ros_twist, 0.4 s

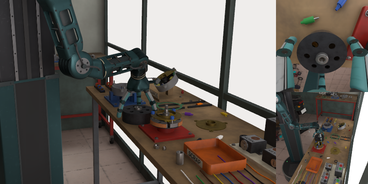R 50 405 35, 0 0 -100, 69 -72 0, 148, tips 0 -85 153, 73 42 153, -73 42 152. Base. Camera 1032 -524 480, -70 66 -26, 68 73 2

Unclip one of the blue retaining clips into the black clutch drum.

twist: {linear: {x: 0.000, y: 0.000, z: 0.098}, angular: {x: 0.00, y: 0.00, z: 0.00}}
gripper: {position: 0.148}
thumb: {thumb_x: 0.000, thumb_y: 0.000, thumb_z: 0.000}
index: {index_x: 0.000, index_y: 0.000, index_z: 0.000}
middle: {middle_x: 0.000, middle_y: 0.000, middle_z: 0.000}
cmd_vel: {linear: {x: 0.000, y: 0.000}, angular: {z: 0.000}}
